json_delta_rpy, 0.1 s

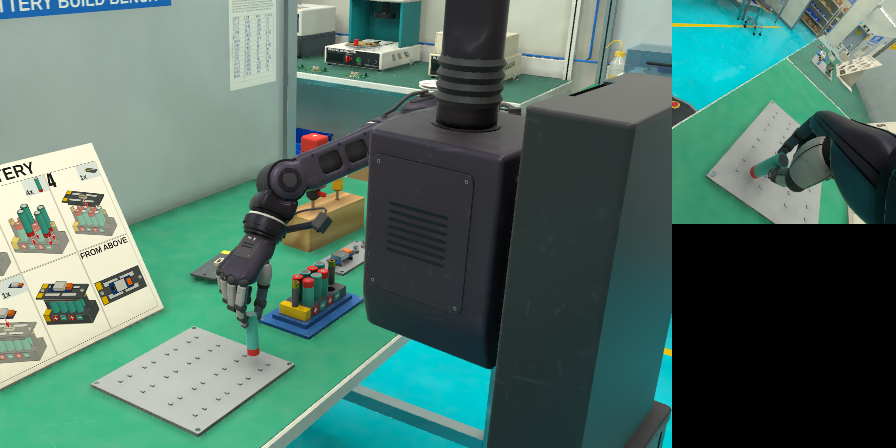R 391 -40 82, -3 0 -100, -10 99 0, 7, tips 12 26 104, 13 53 106, 5 37 60, -8 34 53, -18 33 48. Base. Camera -317 674 605, 58 -74 -35, -78 -62 3

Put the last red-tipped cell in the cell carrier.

{"arm": {"position": {"x": -0.2, "y": -0.6, "z": 3.6}, "rotation": {"roll": -0.2, "pitch": 0.6, "yaw": 0.0}, "grip": 0.00}}
